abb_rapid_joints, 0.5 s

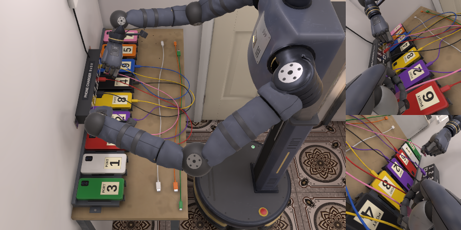R joints 44 21 -31 68 67 -75 -78, 633 -141 112, 27 0 -96, 0 100 0, 0, tips 17 41 107, 19 53 108, 7 45 63, -10 43 56, -22 42 51. L joints 55 26 -51 63 87 -71 -67, 621 130 129, 7 -4 -100, -8 100 -5, 0, tips 18 -41 107, 19 -53 108, 7 -46 63, -10 -43 55, -22 -42 51. Torso joints 821. Base. Camera 393 793 1144, 0 -58 -82, -100 0 0
T_ROB_R: MoveAbsJ [43.5,20.6,-30.6,68.0,66.7,-75.1,-78.0], vmax, fine, tool0;
T_ROB_R: g_MoveTo 0.0;
T_ROB_R: Set_thumb [17.5,41.0,106.9];
T_ROB_R: Set_index [18.9,53.2,107.9];
T_ROB_R: Set_middle [6.8,45.5,62.8];
T_ROB_R: Set_ring [-10.2,43.4,55.9];
T_ROB_R: Set_little [-21.9,42.0,50.5];
T_ROB_L: MoveAbsJ [55.1,26.5,-51.5,62.7,87.4,-71.0,-67.1], vmax, fine, tool0;
T_ROB_L: g_MoveTo 0.0;
T_ROB_L: Set_thumb [17.9,-41.2,106.9];
T_ROB_L: Set_index [18.9,-53.0,108.1];
T_ROB_L: Set_middle [6.7,-45.6,62.6];
T_ROB_L: Set_ring [-9.9,-42.9,55.3];
T_ROB_L: Set_little [-22.1,-41.7,50.9];
Set_torso [820.7];
Set_base [0.0,0.0,0.0];

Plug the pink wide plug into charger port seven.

T_ROB_R: MoveAbsJ [44.5,19.9,-30.7,65.5,66.8,-74.6,-79.8], vmax, fine, tool0;
T_ROB_R: Set_thumb [19.4,52.0,99.9];
T_ROB_R: Set_index [20.9,43.2,101.9];
T_ROB_R: Set_middle [6.8,45.5,61.8];
T_ROB_R: Set_ring [-10.7,43.1,55.5];
T_ROB_R: Set_little [-22.2,41.7,50.9];
T_ROB_L: MoveAbsJ [55.7,25.6,-51.3,60.6,87.6,-71.3,-69.3], vmax, fine, tool0;
T_ROB_L: Set_thumb [18.9,-52.2,99.9];
T_ROB_L: Set_index [21.0,-42.6,102.1];
T_ROB_L: Set_middle [6.7,-45.6,61.6];
T_ROB_L: Set_ring [-10.9,-43.6,55.1];
T_ROB_L: Set_little [-22.1,-42.7,49.9];
Set_base [0.2,0.0,0.0];
